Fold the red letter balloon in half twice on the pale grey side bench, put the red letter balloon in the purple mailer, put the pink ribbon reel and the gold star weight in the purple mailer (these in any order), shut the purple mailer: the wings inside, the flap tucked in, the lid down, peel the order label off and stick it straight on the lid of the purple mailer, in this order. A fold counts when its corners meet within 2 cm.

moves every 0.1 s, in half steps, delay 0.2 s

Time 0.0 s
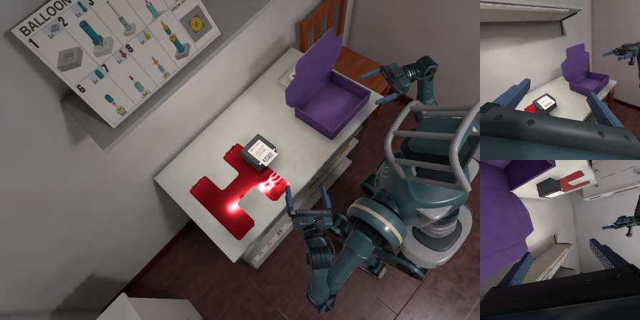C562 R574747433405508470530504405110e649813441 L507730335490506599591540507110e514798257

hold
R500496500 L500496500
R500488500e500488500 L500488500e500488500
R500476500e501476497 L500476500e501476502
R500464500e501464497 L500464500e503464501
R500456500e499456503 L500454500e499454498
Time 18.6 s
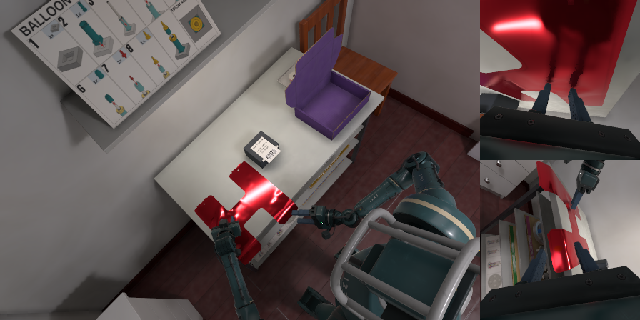C562 R497809331407534516471409528055e608762359 L424811331484577562403500476035e461774227

L519426468498502504503
L534424450494506516500
L546434440491512530506
L552446431489516541500
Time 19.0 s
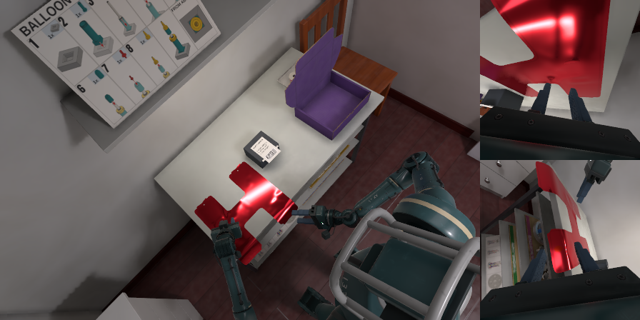C562 R497809331407534516471409528055e608762359 L428798325482578560403495477038e458773221

L556454426486518548505
L557470430485518553500
L558482432485520556504
L553500435485520556500
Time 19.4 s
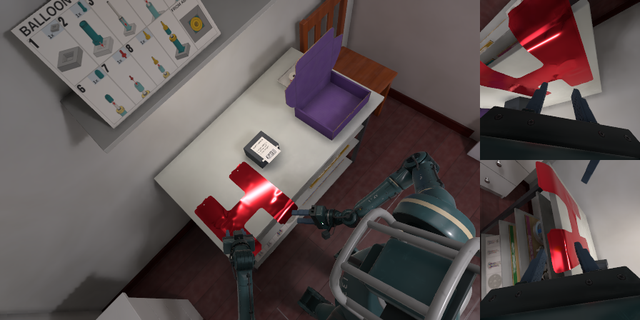C562 R497809331407534516471409528055e608762359 L440788310463574556408461491047e457771208

L547516441485520556503e509494448
L546536447483520557500
L543550456485520556500
L539566464485520553500
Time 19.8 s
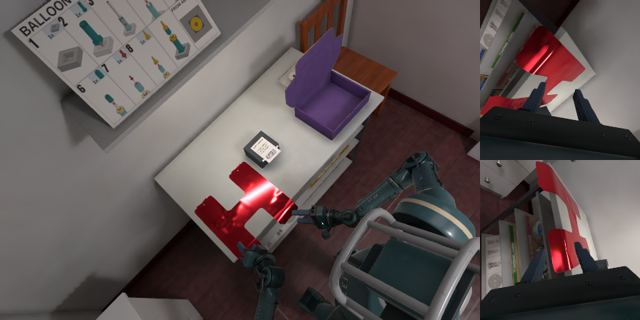C562 R497809331407535516471409528055e608762359 L450791298443561555432427510054e460770197

L534578468486518551500
L526570478489514541500
L520550487493510529500
L510526493496506515500
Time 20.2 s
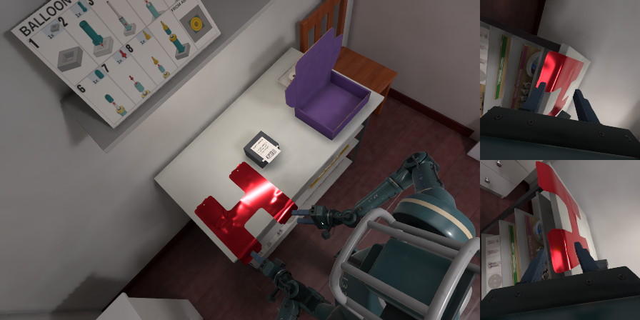C562 R497809331407535516471409528055e608762359 L457805291432544558464410526054e467773191

hold
hold
hold
R498510501502498503506 L497510502504498502507
R498522501507498507517 L496520508507498507518
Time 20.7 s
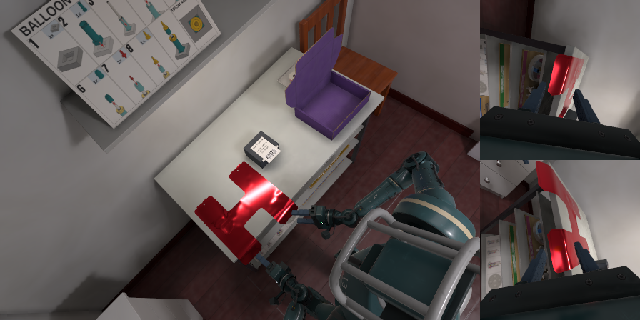C562 R497809331407535516471409528055e608762359 L459809291430541559471409529054e468774190

R497534502510500510500 L495530513511498512500
R493538504512500514500 L492534517513498513508
R486528515510500510500 L485526520511498509500
R479514522506500506500e480506499 L476512526506500506500
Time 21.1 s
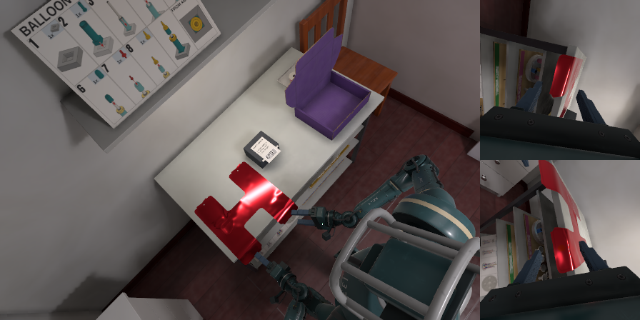C562 R496814331406528517476406523072e607767354 L458813293427533560477406523071e471777193

R470504530505500504500 L470504530503500505500
R470502527502500503484 L471502529502500503486
R481498518501500502500 L482498520e488500518
R493494507500500500470 L492494506500500500480
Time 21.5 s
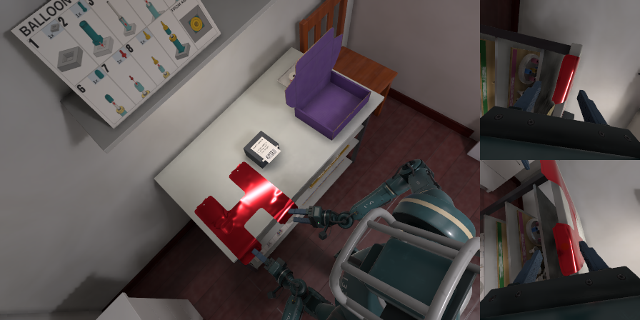C562 R491817336404523518481404518072e603768354 L452816298425526561481403518066e471778197

R499494503 L497492499
R500492500500500500475 L500494500499500498480
R500494500 L500494500
R500494500499500498478 L498494501499500498481
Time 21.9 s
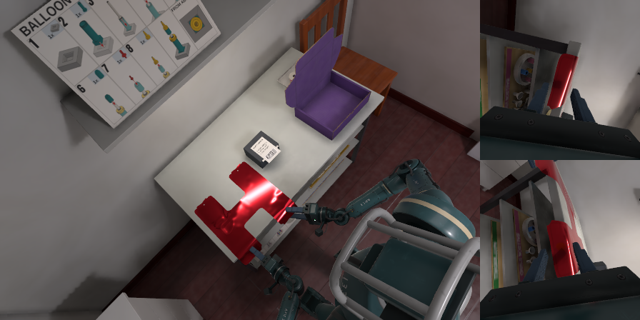C562 R490816338404522518481404518040e603768355 L451815300425526561481403518037e469778198

R500494500 L498494501
R498494501500500500480 L500494500500500500481
R498494501500500500500 L500494500
R498494501 L500494500
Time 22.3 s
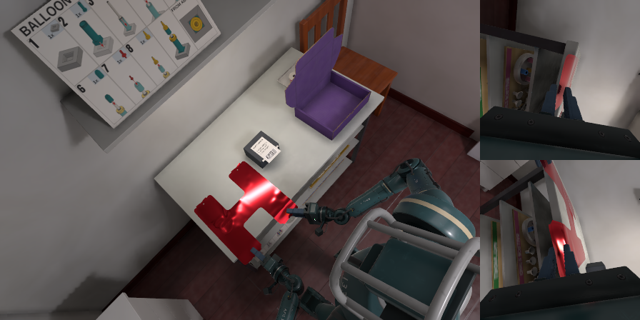C562 R490815338404523518480404519009e603767355 L450814300426527561480404519010e469777198

R500496500 L498496501
hold
hold
hold
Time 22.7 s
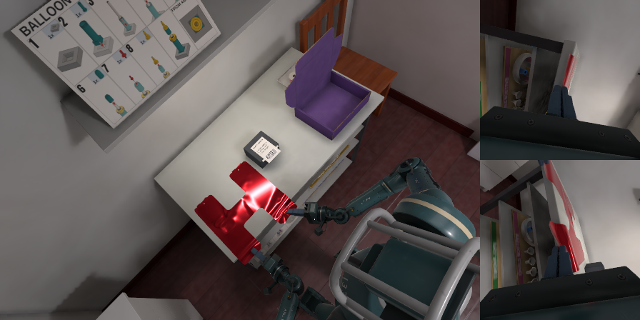C562 R489814338404523517480404519002e603767356 L450813300426527561480404519001e469777198

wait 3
R499480503492506488500 L500482500489498491500
R498460504483510478500 L498460501479498480500
R495446503479512473500 L497446502476498475500
R493444504478510471500 L493444504475500478500
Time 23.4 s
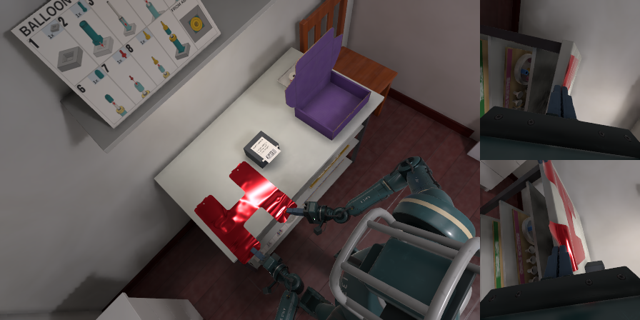C562 R489809339407531520474407525002e603764358 L450809300427536558473407525001e467776198

R488432511478504471500e464432554 L487432513475500478500
R482420517477500472500e460418556 L483420518476500475500
R480416521476500475500e463416549 L482414520476500475500
R481412518477502477500e465418541 L480412521478502479500
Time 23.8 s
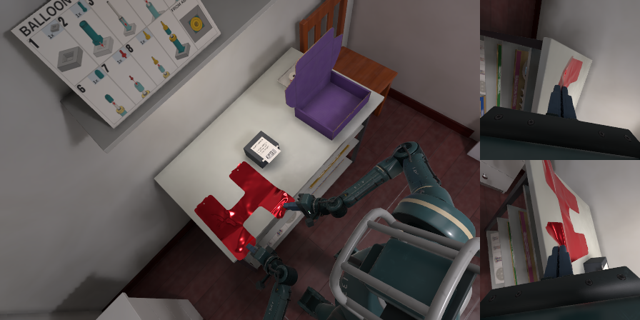C562 R487795341416552517458419539002e596751369 L448794302435558549458419540001e459772205

R481410518479502480500e469420533 L482412520480502482500
R481408518482500483500 L481410518483500482500
R481410518484500484500 L481412518484500484500
R481408518484500484500 L481410518485500486500
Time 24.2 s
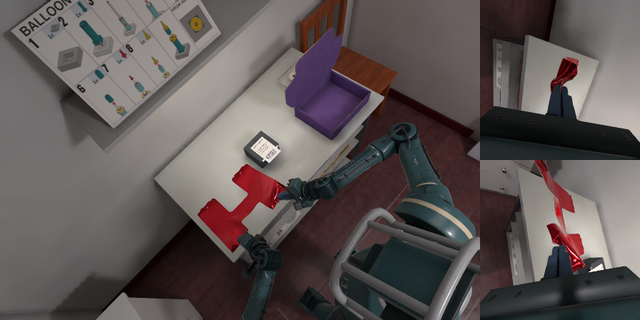C562 R482776345425565509447432551002e589734376 L444775306445573540447432551001e452766220

R481406515484500484500 L482408520485500486500e466438574
R485408513485500486500 L485408517485500486500e455412562
R486406512487500487500 L485406513487500487500e444382543
R488402511487500487500 L486404512488500489500e446366527
